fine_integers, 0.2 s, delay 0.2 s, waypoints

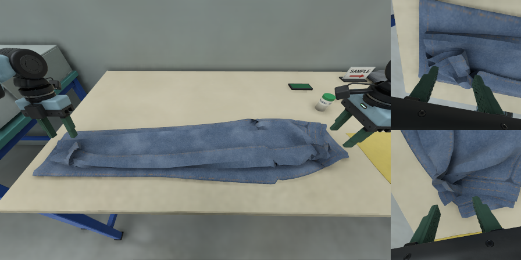R 489 -428 121, 0 -1 -100, 100 -2 0, 54. L 522 426 89, -26 0 -97, 0 -100 0, 57. Base. Head 0 48. Camera 202 0 461, 67 0 -74, 0 -100 0
48926,-42841,12070,22446,21935,-115,5432,52203,42579,8907,-31133,-58,4094,5711,0,0,0,-5,8378

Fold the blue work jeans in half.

48303,-43235,11505,24465,19628,-77,5432,52406,42458,7894,-31152,-69,3896,5065,87,0,0,11,8377
